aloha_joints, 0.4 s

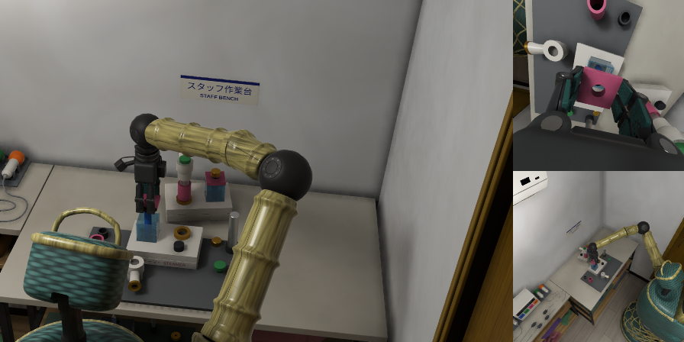R joints 137 21 49 94 -46 -73 -36, 747 -46 188, 0 0 -100, 100 -7 0, 57. Torso joints 442. Camera -860 -258 1481, 81 -4 -59, 1 -100 7
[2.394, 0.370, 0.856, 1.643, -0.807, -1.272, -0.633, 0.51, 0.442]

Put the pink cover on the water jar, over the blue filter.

[2.389, 0.368, 0.852, 1.649, -0.809, -1.263, -0.631, 0.42, 0.442]
